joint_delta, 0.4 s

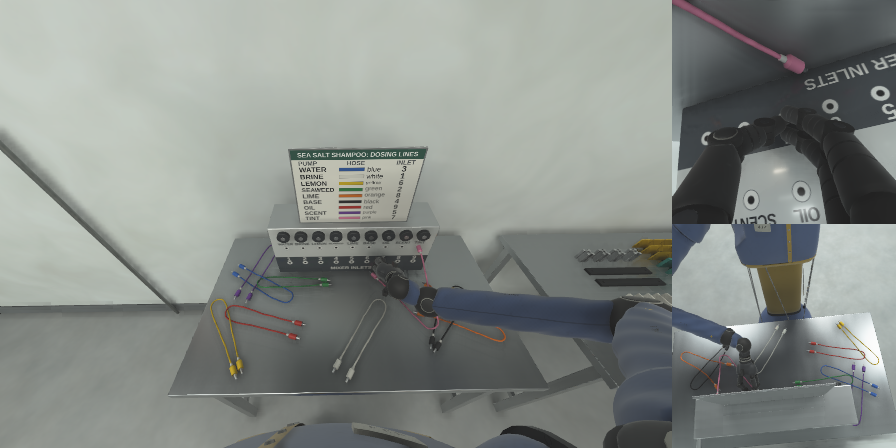R joints 44 53 -91 118 24 -65 -1, 734 -224 944, 80 -3 -60, 23 94 26, 0, tips 0 -8 175, 15 5 178, -15 6 177. Torso joints 927. Base. Camera 138 -9 1748, 73 -1 -68, -1 -100 0

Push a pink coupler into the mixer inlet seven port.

R519567490582433555503501t500500500i500500499m500502501 B500500500
